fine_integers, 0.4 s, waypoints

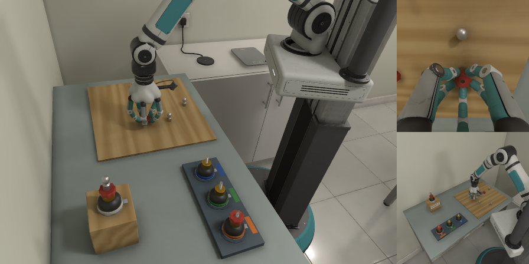R 583 182 40, 0 0 -100, 52 85 0, 29, tips 0 -23 146, 21 -8 146, 13 17 146, -14 19 146, -21 -7 147. Base. Camera 410 992 668, -2 -77 -64, -100 -5 8
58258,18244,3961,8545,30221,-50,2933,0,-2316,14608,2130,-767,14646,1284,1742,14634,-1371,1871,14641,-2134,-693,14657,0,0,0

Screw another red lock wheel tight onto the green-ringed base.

54825,22172,8355,8546,30235,-72,1479,0,-1431,14192,760,-265,13934,527,609,13926,-563,699,13990,-651,-228,13932,10,-7,0
